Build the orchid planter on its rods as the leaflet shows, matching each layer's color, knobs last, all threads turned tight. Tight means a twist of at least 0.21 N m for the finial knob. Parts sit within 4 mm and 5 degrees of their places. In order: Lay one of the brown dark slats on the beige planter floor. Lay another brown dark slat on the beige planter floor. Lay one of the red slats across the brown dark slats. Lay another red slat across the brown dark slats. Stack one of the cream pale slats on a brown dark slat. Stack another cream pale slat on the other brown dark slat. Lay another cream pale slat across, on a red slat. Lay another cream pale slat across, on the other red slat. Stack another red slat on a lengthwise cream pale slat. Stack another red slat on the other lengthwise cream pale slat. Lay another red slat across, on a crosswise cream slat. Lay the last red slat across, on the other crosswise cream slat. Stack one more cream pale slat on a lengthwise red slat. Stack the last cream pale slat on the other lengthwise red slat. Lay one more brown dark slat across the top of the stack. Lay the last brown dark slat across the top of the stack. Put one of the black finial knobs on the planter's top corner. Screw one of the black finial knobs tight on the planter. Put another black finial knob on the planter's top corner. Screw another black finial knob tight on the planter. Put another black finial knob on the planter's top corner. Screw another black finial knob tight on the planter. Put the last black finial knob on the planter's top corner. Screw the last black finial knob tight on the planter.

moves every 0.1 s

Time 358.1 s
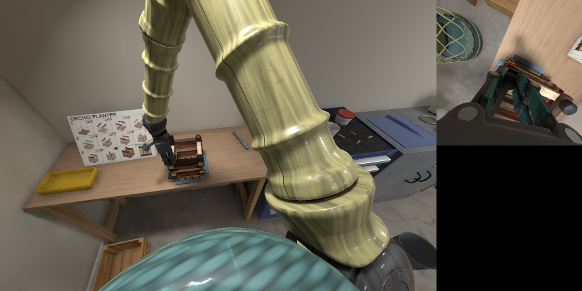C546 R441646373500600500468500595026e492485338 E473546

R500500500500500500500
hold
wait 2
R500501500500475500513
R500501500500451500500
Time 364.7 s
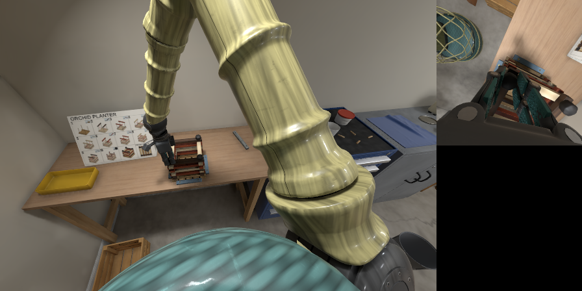C546 R441647373500600500468500595026e494486340 E473546

R500501500500476499513
R500501499500452499500
R500501499499443500500
R501501500499443500500
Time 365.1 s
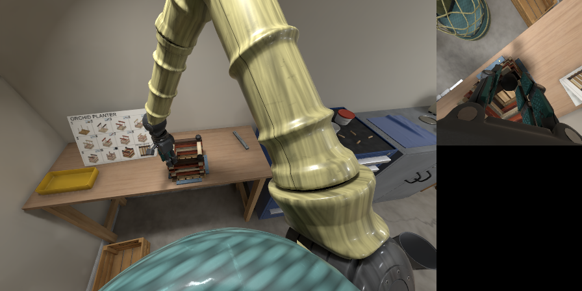C546 R441647373500600500422500563040e503489348 E473546

R500500501500443500500e531515528
R499500500500443500500
R499500499499444500500e531519526
R500500499499444500500
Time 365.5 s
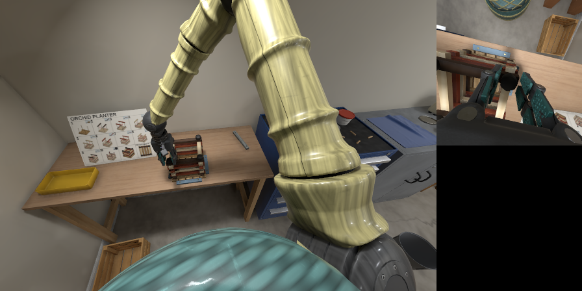C546 R442647373500600500402501482040e516496360 E473546

R500500500499444501500
R500500500500444501500e527522522
R500500500500443500500
R499500499500444500500e521522517
